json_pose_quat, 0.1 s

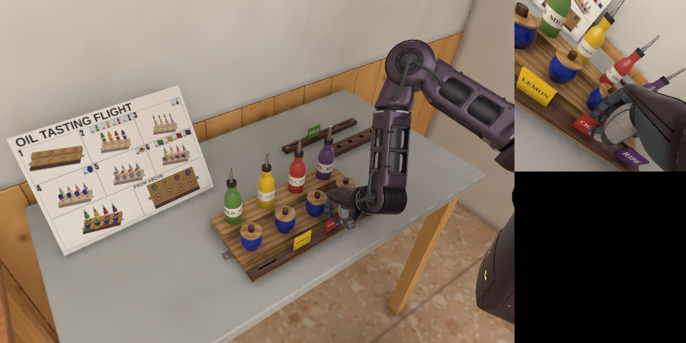R 423 -124 58, 10 -6 -99, 87 -47 12, 12, tips 12 26 104, 19 50 106, 5 51 105, -9 36 48, -18 35 43. Base. Camera 261 514 766, 39 -64 -66, -86 -52 0
{"arm": {"position": [0.423, -0.124, 0.058], "rotation": [0.052, 0.858, 0.510, 0.027], "gripper": 0.012, "thumb": [0.012, 0.026, 0.104], "index": [0.019, 0.050, 0.106], "middle": [0.005, 0.051, 0.105], "ring": [-0.009, 0.036, 0.048], "little": [-0.018, 0.035, 0.043]}, "base": [0.000, 0.000, 0.000]}

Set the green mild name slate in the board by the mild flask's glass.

{"arm": {"position": [0.423, -0.125, 0.083], "gripper": 0.017, "thumb": [0.013, 0.025, 0.104], "index": [0.020, 0.055, 0.105], "middle": [0.005, 0.054, 0.105], "ring": [-0.009, 0.035, 0.052], "little": [-0.018, 0.033, 0.046]}}
